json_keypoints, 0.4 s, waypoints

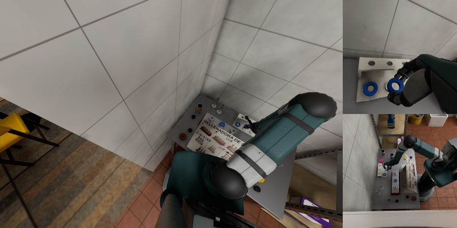R 514 -311 98, 24 18 -95, 50 -87 -4, 33, tips 15 22 124, 24 70 126, 6 71 125. Base. Camera 6 188 931, 49 12 -86, 24 -97 0
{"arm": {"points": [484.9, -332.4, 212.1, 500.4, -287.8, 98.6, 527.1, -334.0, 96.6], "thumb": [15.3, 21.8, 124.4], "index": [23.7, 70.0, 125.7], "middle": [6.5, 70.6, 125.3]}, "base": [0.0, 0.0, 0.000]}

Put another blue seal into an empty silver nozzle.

{"arm": {"points": [445.8, -272.0, 281.8, 461.5, -231.6, 168.3, 482.2, -263.6, 166.2], "thumb": [16.3, 34.2, 121.5], "index": [22.7, 63.5, 124.1], "middle": [6.5, 65.1, 123.6]}, "base": [0.1, 0.0, 0.000]}
